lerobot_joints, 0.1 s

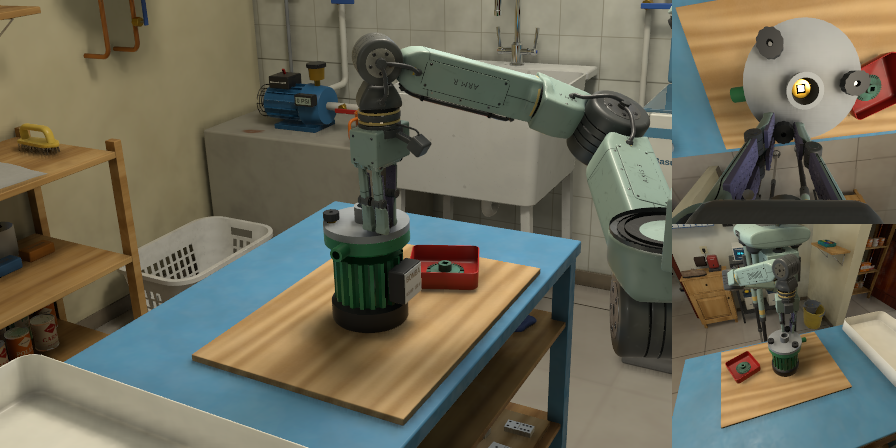R joints 75 108 -67 99 -67 108 -134, 651 -171 206, 0 0 -100, -25 -97 0, 24. Torso joints 582. Base. Camera 170 943 676, 42 -83 -37, -90 -43 -6
{"j1.pos": 74.9, "j2.pos": 108.0, "j3.pos": -67.2, "j4.pos": 98.7, "j5.pos": -67.5, "j6.pos": 108.4, "j7.pos": -134.2, "grip.pos": 20, "t1.pos": 582.3, "forward.pos": 0.0, "left.pos": 0.0, "turn_left.pos": 0.0}

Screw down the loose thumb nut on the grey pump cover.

{"j1.pos": 76.6, "j2.pos": 112.0, "j3.pos": -70.5, "j4.pos": 98.8, "j5.pos": -64.4, "j6.pos": 104.3, "j7.pos": -108.8, "grip.pos": 16, "t1.pos": 583.2, "forward.pos": -0.1, "left.pos": -0.2, "turn_left.pos": 0.0}
